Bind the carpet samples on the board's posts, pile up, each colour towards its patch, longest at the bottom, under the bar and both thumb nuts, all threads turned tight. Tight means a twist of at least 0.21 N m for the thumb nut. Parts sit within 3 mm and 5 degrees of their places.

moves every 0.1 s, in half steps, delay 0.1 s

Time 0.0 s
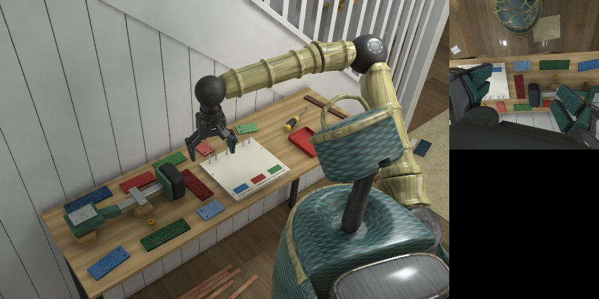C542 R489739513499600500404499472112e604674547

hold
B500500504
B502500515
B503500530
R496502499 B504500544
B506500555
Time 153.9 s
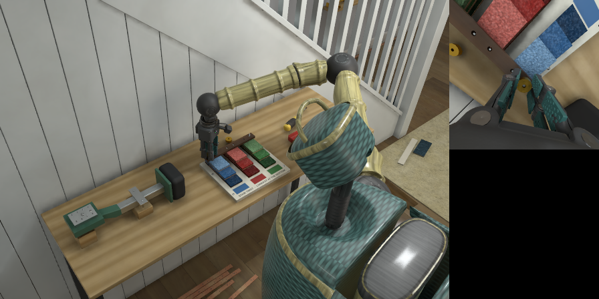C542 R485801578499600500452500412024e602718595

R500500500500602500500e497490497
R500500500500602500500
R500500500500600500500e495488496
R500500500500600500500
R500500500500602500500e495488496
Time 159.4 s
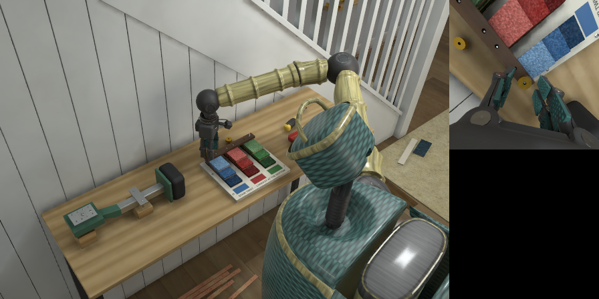C542 R486796579500600500471500404046e602717594

R524490546500426500500e534518503
R527498554500414500500e534520503
R528498557500410500500e537522503
R527498554500410500500e533520501
R529500556500410500500e531516500
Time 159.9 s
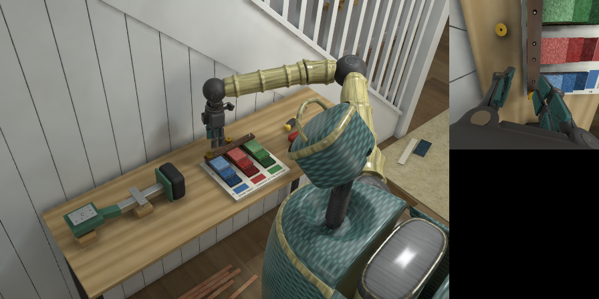C542 R492793591500600500539500408046e611721595

R529500556500410500500e530514499
R528500557502410501500e527516499
R529504556502408501500e524516499
R527520554500410500500e523522501
R527542552501412498500e517524501
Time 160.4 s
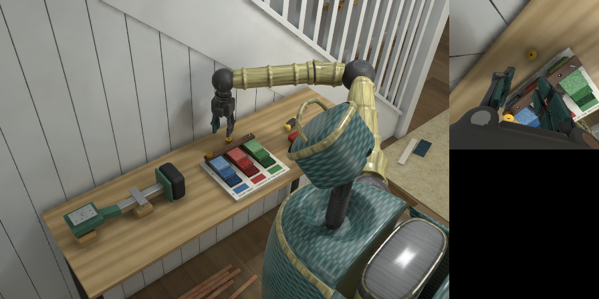C542 R500793607499600500595500468046e619725595

R519548542503428500500e512524502
R514540527502450501500
R508524512500472500500
hold
R498500499
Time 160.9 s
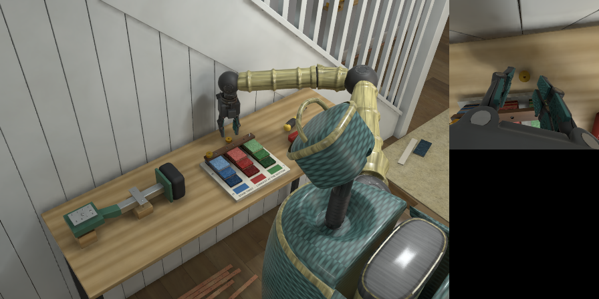C542 R505804617500600500597500524046e622730595

hold
hold
R500504497500492500500
R500512497500484500500
R501530498500484500500
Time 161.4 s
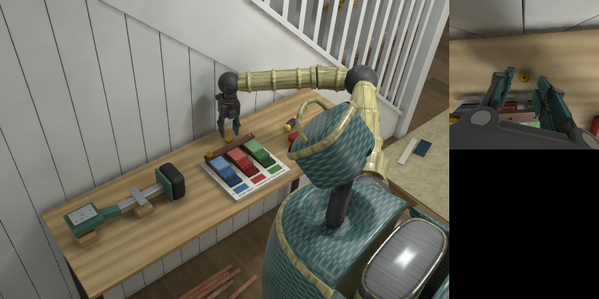C542 R505805616500600500596500529046e622730595

R501548498
R500548497e497520503
R498534499e497520503
R500516500e502512501
Re503502500
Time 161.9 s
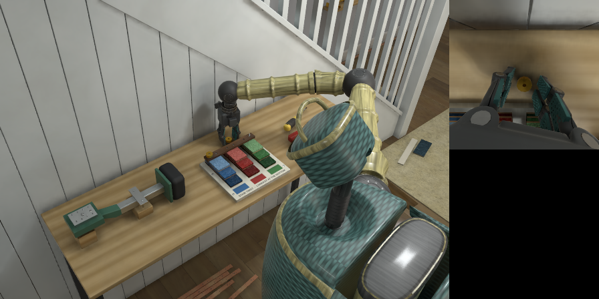C542 R505815616500600500594500534046e621734596

hold
hold
hold
R498498499500498500460
R498498499500498500460
R498500499500500500460
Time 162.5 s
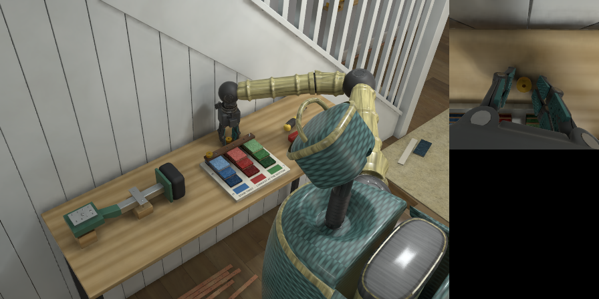C542 R505815616500600500594500535037e621735596

R500500497500500500474
R501498498
R500486500
R501468498
R513440490500492500500
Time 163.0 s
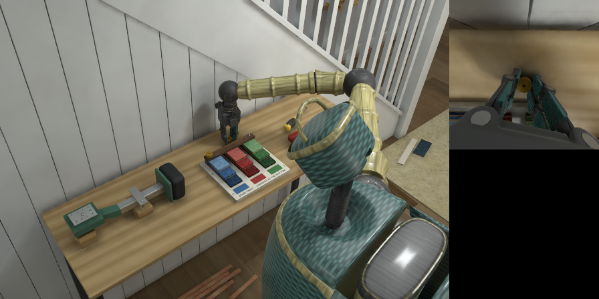C542 R505813617500600499594500535025e621734596

R533418483500480500500
R559412471500464500500e567486483
R583424460500452500500e590502477
R594452457500448500500
R593480455498448499500
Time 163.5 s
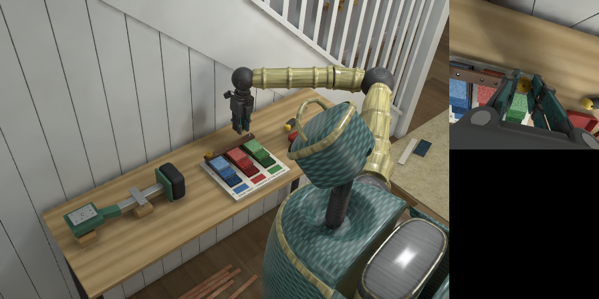C542 R520794610499600501580501560025e636730592

R571504463500458497500
R546516476500470497500
R522516490498484499500
R507506495
hold
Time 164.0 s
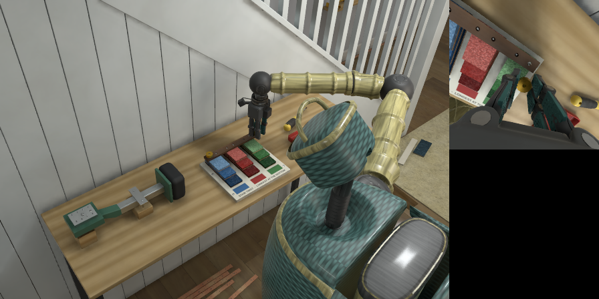C542 R533795603499600500560500580025e652734586

hold
hold
R500500500
R495500503
R483502511501500498500
R470506520
